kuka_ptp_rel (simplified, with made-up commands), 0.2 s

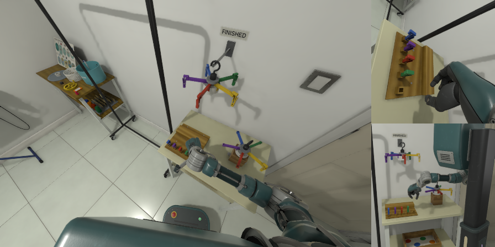R joints 24 28 -68 114 -8 -76 33, 439 -6 127, 24 -31 -92, 84 55 3, 11, tips 15 28 125, 15 65 125, 7 44 74, -10 40 66, -22 40 59. Torso joints 840. Base. Camera 126 7 787, 60 8 -80, 13 -99 0

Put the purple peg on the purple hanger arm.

PTP_REL {A1 3.31, A2 -3.36, A3 -1.75, A4 -5.08, A5 5.17, A6 6.28, A7 -5.14}
GRIP(10.9)
